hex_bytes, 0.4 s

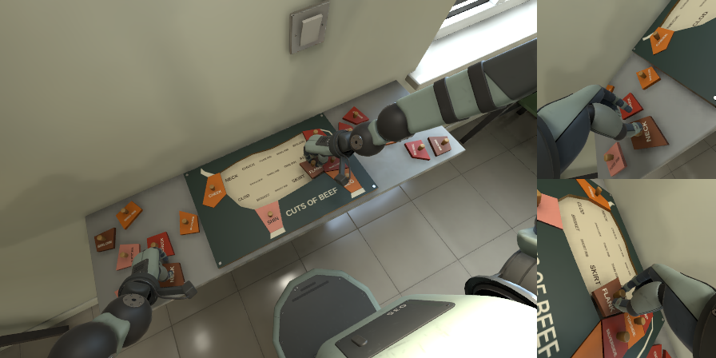R 88 604 326, 0 100 0, -82 -1 57, 3, tips 13 27 105, 14 49 106, 6 37 60, -9 34 53. L -271 582 53, 1 100 1, 47 0 -88, 14, tips 12 -21 105, 12 -58 106, 6 -37 62, -8 -34 55. Base. Camera 649, -6 91 42, 100 6 0

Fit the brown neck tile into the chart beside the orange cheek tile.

800800800800800800FFF8008008008008008008008008008008008006B283E8B07F57EF695D4F800800800800800800800800800800800800800800800
